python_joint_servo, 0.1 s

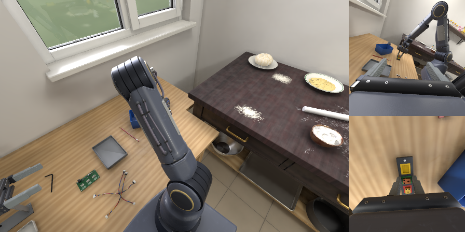R joints -6 44 -55 113 41 26 27, 359 -424 723, 4 -6 -100, 99 -13 5, 30. L joints 14 45 7 88 54 87 70, 471 67 956, -23 -97 -7, -91 18 37, 110. Torso joints 427. Camera 19 -63 1439, 39 -53 -75, -81 -59 0
right.servo_j([-0.100, 0.761, -0.962, 1.979, 0.714, 0.456, 0.469])
right.gripper.move(0.030)
left.servo_j([0.246, 0.793, 0.114, 1.541, 0.936, 1.518, 1.225])
left.gripper.move(0.110)
torso.move(0.427)

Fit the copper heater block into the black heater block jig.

right.servo_j([-0.128, 0.746, -0.991, 1.985, 0.697, 0.474, 0.483])
left.servo_j([0.246, 0.792, 0.114, 1.542, 0.936, 1.518, 1.224])
